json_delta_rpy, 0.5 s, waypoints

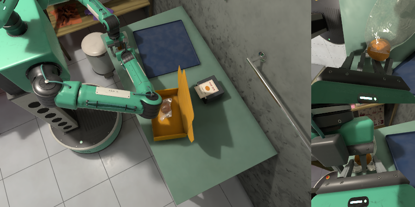R 452 78 25, 5 82 -56, 100 -6 1, 60. L 418 66 17, -6 -27 -96, 100 -6 -5, 56. Base. Camera 305 -747 1187, 15 33 -93, 91 -41 0

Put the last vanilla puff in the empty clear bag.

{"right": {"position": {"x": 0.2, "y": 0.3, "z": -0.7}, "rotation": {"roll": 0.0, "pitch": -0.1, "yaw": 0.0}, "grip": 0.49}, "left": {"position": {"x": -0.7, "y": 0.6, "z": -2.5}, "rotation": {"roll": 0.2, "pitch": 0.5, "yaw": 0.1}}, "base": {"forward": 0.0, "left": -0.2, "turn_left": 0.0}}
